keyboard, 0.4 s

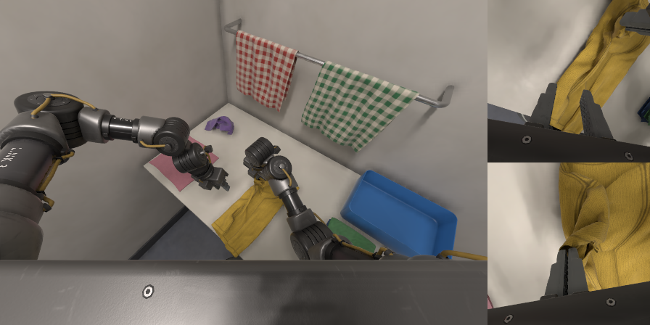R 57 665 383, 3 99 15, 77 7 -63, 2. L -81 612 303, 35 94 3, 89 -32 -31, 32. Base. Head 0 56. Camera 758, 0 83 56, 100 0 0

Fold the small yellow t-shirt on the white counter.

R> a22 r3 w20 i1
